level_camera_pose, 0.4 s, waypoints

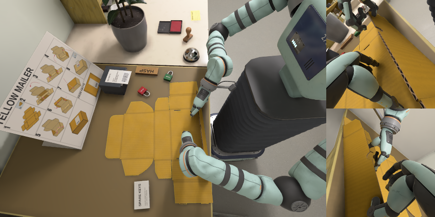R 99 622 282, -11 99 -13, -65 -17 -75, 25, tips 12 14 89, 13 68 91, 5 36 62. L 52 670 158, -1 100 0, 17 0 -99, 62, tips 14 11 103, 14 -90 103, 5 -36 63. Base. Camera 680, -6 90 44, 100 7 0
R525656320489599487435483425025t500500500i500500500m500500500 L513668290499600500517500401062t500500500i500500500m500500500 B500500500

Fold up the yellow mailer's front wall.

R520650323490599487441484421028t500497500i501500500 L514670290500600500516500401047t506494502i505503501m500500501
